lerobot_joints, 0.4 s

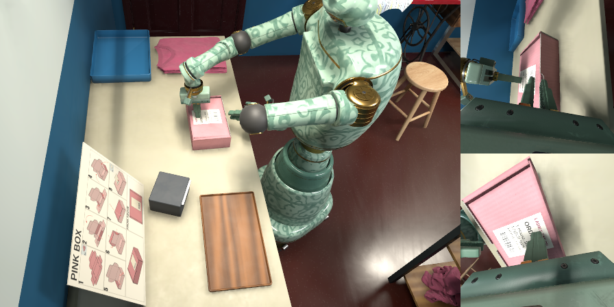R joints 67 9 -61 69 105 -123 9, 521 -41 79, -13 10 -99, 99 -9 -13, 0. L joints 92 4 -141 126 136 104 -168, 383 -29 85, 75 -50 -42, -42 14 -90, 12. Torso joints 325. Base. Camera 603 947 1123, -14 -60 -79, -99 11 10
{"right_j1.pos": 67.0, "right_j2.pos": 8.9, "right_j3.pos": -60.9, "right_j4.pos": 69.3, "right_j5.pos": 104.9, "right_j6.pos": -122.9, "right_j7.pos": 9.0, "right_grip.pos": 0, "left_j1.pos": 92.5, "left_j2.pos": 3.7, "left_j3.pos": -140.7, "left_j4.pos": 125.7, "left_j5.pos": 135.9, "left_j6.pos": 103.9, "left_j7.pos": -168.5, "left_grip.pos": 11, "t1.pos": 325.4, "forward.pos": 0.0, "left.pos": 0.0, "turn_left.pos": 0.0}

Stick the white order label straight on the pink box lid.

{"right_j1.pos": 66.8, "right_j2.pos": 8.8, "right_j3.pos": -60.8, "right_j4.pos": 69.0, "right_j5.pos": 104.6, "right_j6.pos": -122.6, "right_j7.pos": 8.6, "right_grip.pos": 0, "left_j1.pos": 97.5, "left_j2.pos": 8.2, "left_j3.pos": -143.2, "left_j4.pos": 125.9, "left_j5.pos": 146.2, "left_j6.pos": 79.8, "left_j7.pos": -166.1, "left_grip.pos": 11, "t1.pos": 325.2, "forward.pos": 0.0, "left.pos": 0.0, "turn_left.pos": 0.0}
